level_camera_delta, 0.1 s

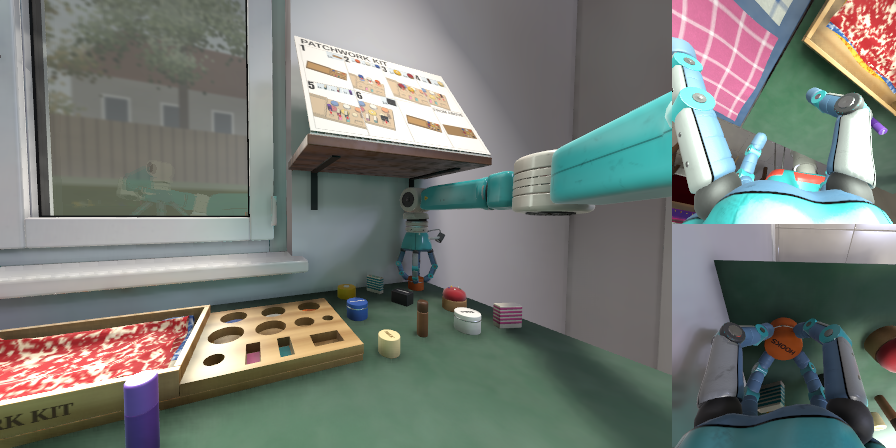R 224 170 620, 1 100 0, -40 0 -92, 35, tips 0 -24 122, 23 0 123, 0 25 123, -25 0 123. L -415 16 55, -1 100 0, -14 0 99, 67, tips 0 40 124, 96 0 109, 0 -40 123, -96 0 109. Base. Head -36 2. Camera 984, 0 4 100, 100 0 0

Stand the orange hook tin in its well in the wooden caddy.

R500498499500500500485t500520489i469500482m500469482r531500482 L500500500500500500499t500500500i500500500m500500500r500500500
